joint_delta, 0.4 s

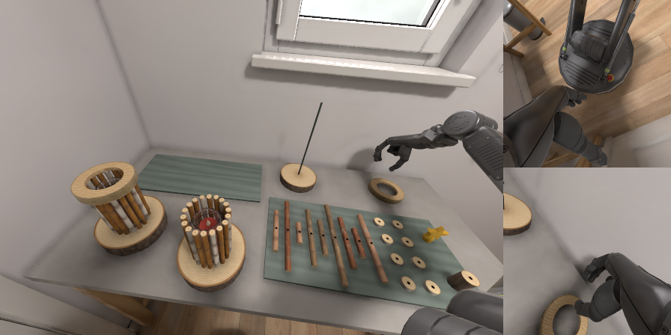R joints 135 96 -111 67 96 -68 -25, 403 -706 901, 0 0 -100, 100 -9 0, 42, tips 15 19 124, 24 76 125, 6 75 125, -10 40 66, -21 39 59. L joints 11 62 -42 137 50 -85 -55, 219 261 639, 16 45 -88, 38 79 48, 96, tips 15 12 123, 21 -106 124, 4 -106 125, -13 -107 122, -28 -104 102. Torso joints 182. Base. Head -24 32. Camera 156 -39 1272, 68 -35 -65, -41 -91 7

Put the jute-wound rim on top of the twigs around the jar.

R461480410428605600415501t500499500i500500500m500500500r500500500l500500500 L500500500499500501499500 B500500500
